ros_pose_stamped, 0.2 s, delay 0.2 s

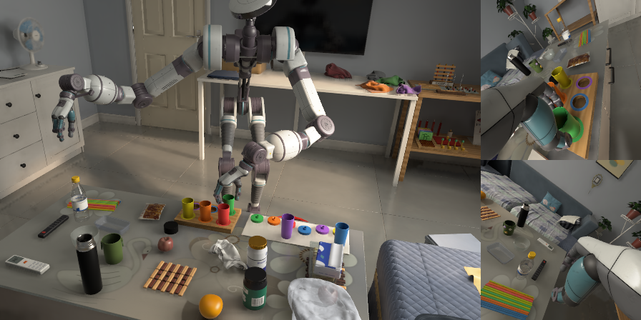R 520 -852 354, 7 -1 -100, 96 -25 7, 27, tips 21 25 153, 22 90 154, 9 54 93. L 655 -111 98, 0 0 -100, -39 92 -1, 62, tips 21 -15 153, 30 -98 155, 5 -97 154. Camera 2145 -167 967, -91 7 -41, 6 100 3
right_pose: {position: {x: 0.5200, y: -0.8519, z: 0.3539}, orientation: {x: 0.791, y: 0.611, z: 0.025, w: 0.027}}
right_gripper: {position: 0.0266}
right_thumb: {thumb_x: 0.0213, thumb_y: 0.0254, thumb_z: 0.1533}
right_index: {index_x: 0.0220, index_y: 0.0904, index_z: 0.1545}
right_middle: {middle_x: 0.0087, middle_y: 0.0543, middle_z: 0.0928}
left_pose: {position: {x: 0.6552, y: -0.1108, z: 0.0977}, orientation: {x: -0.198, y: 0.980, z: -0.003, w: 0.002}}
left_gripper: {position: 0.0622}
left_thumb: {thumb_x: 0.0209, thumb_y: -0.0152, thumb_z: 0.1530}
left_index: {index_x: 0.0298, index_y: -0.0982, index_z: 0.1548}
left_middle: {middle_x: 0.0053, middle_y: -0.0973, middle_z: 0.1542}

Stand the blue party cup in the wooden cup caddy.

right_pose: {position: {x: 0.5200, y: -0.8519, z: 0.3540}, orientation: {x: 0.791, y: 0.611, z: 0.025, w: 0.027}}
right_thumb: {thumb_x: 0.0215, thumb_y: 0.0257, thumb_z: 0.1530}
right_index: {index_x: 0.0218, index_y: 0.0900, index_z: 0.1544}
right_middle: {middle_x: 0.0086, middle_y: 0.0536, middle_z: 0.0924}
left_pose: {position: {x: 0.6553, y: -0.1108, z: 0.1058}, orientation: {x: -0.199, y: 0.980, z: -0.003, w: 0.002}}
left_gripper: {position: 0.0629}
left_thumb: {thumb_x: 0.0209, thumb_y: -0.0167, thumb_z: 0.1530}
left_index: {index_x: 0.0298, index_y: -0.1003, index_z: 0.1548}
left_middle: {middle_x: 0.0058, middle_y: -0.1001, middle_z: 0.1541}
